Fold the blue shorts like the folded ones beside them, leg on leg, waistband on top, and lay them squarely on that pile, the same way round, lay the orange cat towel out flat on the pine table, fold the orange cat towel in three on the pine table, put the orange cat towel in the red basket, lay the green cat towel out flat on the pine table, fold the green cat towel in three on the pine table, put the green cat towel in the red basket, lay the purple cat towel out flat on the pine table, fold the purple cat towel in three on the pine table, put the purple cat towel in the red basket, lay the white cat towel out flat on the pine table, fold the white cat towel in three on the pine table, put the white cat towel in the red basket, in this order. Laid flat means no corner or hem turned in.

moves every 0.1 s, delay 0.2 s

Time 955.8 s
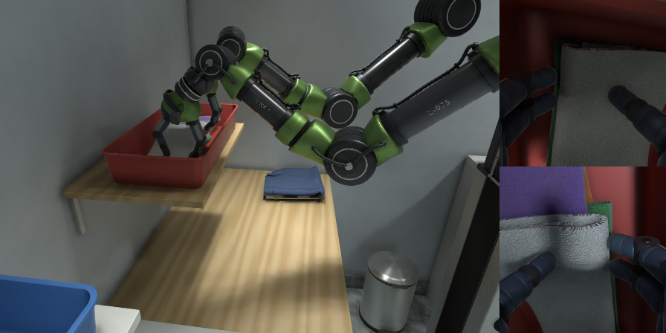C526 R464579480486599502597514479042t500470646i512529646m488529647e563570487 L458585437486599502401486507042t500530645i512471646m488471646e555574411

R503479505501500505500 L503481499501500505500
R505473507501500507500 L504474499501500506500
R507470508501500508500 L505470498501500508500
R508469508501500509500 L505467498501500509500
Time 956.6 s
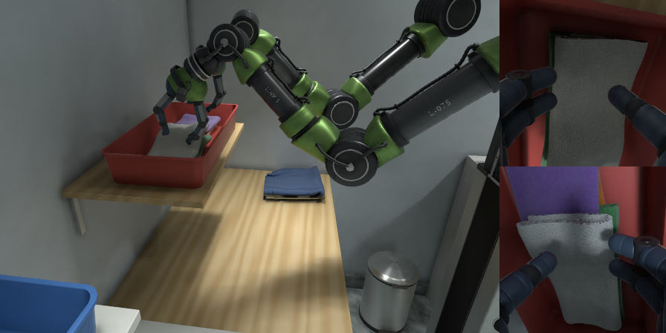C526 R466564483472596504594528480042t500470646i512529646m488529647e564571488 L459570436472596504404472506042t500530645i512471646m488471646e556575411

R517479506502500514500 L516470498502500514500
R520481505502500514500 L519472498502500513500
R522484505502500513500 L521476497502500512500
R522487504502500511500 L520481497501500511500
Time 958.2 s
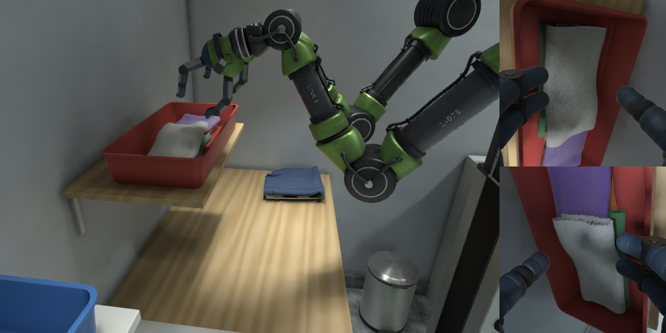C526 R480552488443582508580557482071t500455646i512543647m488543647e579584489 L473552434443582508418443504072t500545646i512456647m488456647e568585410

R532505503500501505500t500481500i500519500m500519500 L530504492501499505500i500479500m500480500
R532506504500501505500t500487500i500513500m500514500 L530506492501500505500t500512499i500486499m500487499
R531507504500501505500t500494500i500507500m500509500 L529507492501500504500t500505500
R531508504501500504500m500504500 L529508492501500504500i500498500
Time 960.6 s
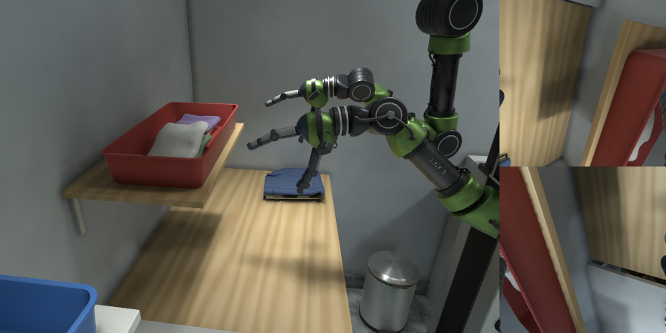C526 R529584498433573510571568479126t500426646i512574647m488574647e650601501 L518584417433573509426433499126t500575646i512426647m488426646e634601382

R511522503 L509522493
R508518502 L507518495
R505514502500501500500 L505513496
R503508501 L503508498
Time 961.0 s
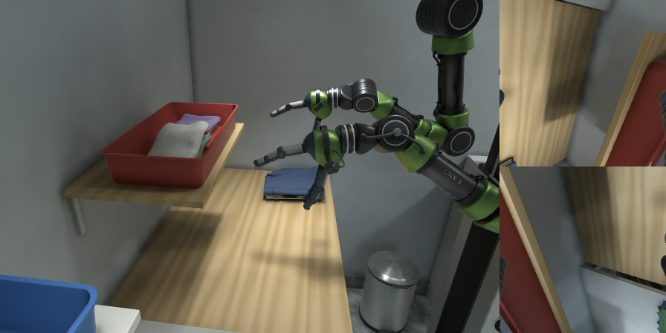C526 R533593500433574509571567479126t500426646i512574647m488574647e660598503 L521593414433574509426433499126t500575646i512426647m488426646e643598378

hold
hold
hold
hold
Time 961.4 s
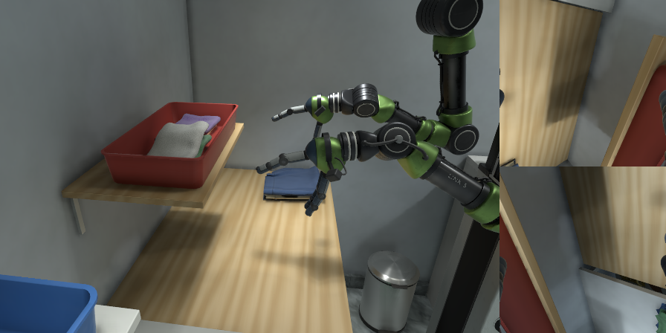C526 R534596500433574510571567478126t500426646i512574647m488574647e663597503 L522595413433574509426433499126t500575646i512426647m488426646e646597377

hold
hold
hold
hold
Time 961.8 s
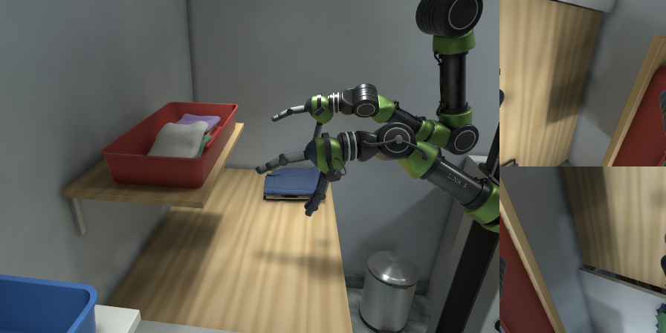C526 R534596500433574510571567478126t500426646i512574647m488574647e663597503 L522596413433574509426433499126t500575646i512426647m488426646e646597377

hold
hold
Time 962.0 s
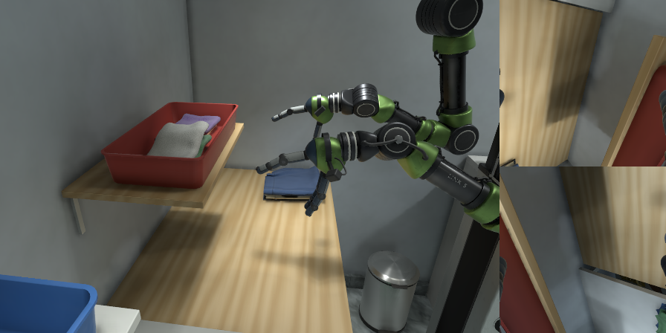C526 R534596500433574510571567478126t500426646i512574647m488574647e663597503 L522596413433574509426433499126t500575646i512426647m488426646e646597377

hold
hold
hold
hold
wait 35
done
